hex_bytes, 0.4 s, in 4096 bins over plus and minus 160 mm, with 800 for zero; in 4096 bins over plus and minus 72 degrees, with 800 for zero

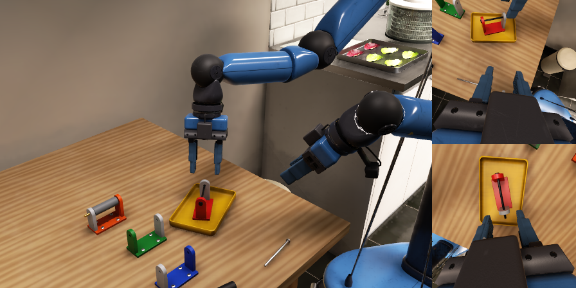R -25 556 882, -3 97 -25, -99 -1 10, 46. L 161 500 780, -56 76 34, 52 0 85, 40. Camera 649, 0 49 87, 100 0 0

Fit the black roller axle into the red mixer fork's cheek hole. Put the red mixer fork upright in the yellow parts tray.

8487F958B8057FC8047B3800800800800800800940
